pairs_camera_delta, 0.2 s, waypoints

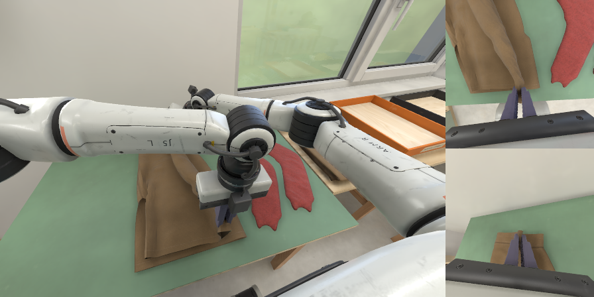R -215 -68 674, -61 29 74, 79 26 55, 7. L 1 173 386, -13 75 65, 95 -9 29, 10. Base. Head -20 43. Camera 476, 0 -73 -68

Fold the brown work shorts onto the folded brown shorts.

R: position x=+8 y=+5 z=+8 rotation rx=-0.4 ry=-0.4 rz=+0.4 grip=+1 | L: position x=+13 y=+12 z=+15 rotation rx=-0.2 ry=-0.4 rz=+0.4 grip=-4 | base forward=+0 left=+0 turn_left=+0.0
